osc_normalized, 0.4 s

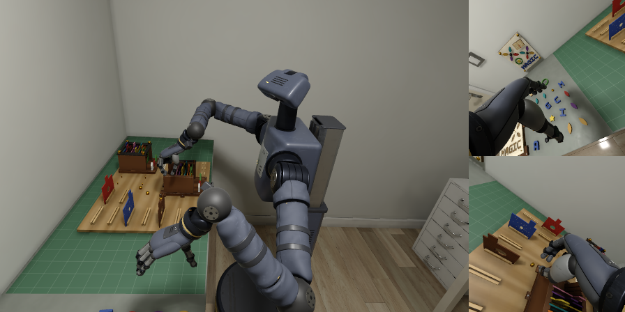R 502 -68 180, 4 7 -100, 100 1 4, 15, tips 15 32 124, 24 62 126, 6 62 125, -10 41 66, -21 39 59. L 407 455 245, 0 0 -100, -100 0 0, 96, tips 15 12 123, 21 -106 124, 4 -106 125, -13 -107 122, -28 -104 102. Base. Camera 306 902 784, -7 -88 -46, -100 4 7

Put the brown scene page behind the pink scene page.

[0.061, 0.543, -0.061, -0.066, 0.008, -0.013, 0.69, 0.000, 0.000, 0.000, 0.000, 0.000, 0.000, 0.000, 0.000, 0.000, 0.000, 0.000, 0.000, 0.000, 0.000, 0.000, 0.000, 0.000, 0.000, 0.000, 0.000, 0.000, -1.00, 0.000, 0.000, 0.000, 0.000, 0.000, 0.000, 0.000, 0.000, 0.000, 0.000, 0.000, 0.000, 0.000, 0.000, 0.000, 0.000, 0.000, 0.000]
